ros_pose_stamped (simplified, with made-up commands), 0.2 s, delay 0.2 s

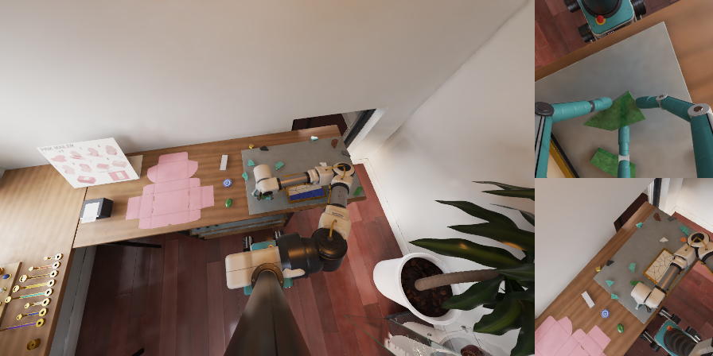R 378 -50 921, -4 0 -100, 81 59 -3, 36, tips 0 -25 199, 21 12 199, -22 12 199. Base. Camera 37 -15 1970, 40 -7 -92, -17 -99 0
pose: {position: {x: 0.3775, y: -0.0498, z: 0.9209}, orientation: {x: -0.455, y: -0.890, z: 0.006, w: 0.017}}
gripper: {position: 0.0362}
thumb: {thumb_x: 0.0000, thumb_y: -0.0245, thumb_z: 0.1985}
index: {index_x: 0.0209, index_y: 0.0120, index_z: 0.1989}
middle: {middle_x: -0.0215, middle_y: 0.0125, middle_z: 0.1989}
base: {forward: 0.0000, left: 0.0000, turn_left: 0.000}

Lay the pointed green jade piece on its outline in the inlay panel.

pose: {position: {x: 0.3836, y: -0.1845, z: 0.9226}, orientation: {x: -0.501, y: -0.863, z: 0.026, w: 0.048}}
gripper: {position: 0.0211}
thumb: {thumb_x: 0.0000, thumb_y: -0.0065, thumb_z: 0.1925}
index: {index_x: -0.0012, index_y: -0.0001, index_z: 0.1909}
middle: {middle_x: 0.0035, middle_y: -0.0036, middle_z: 0.1889}
base: {forward: 0.0000, left: -0.0001, turn_left: 0.000}
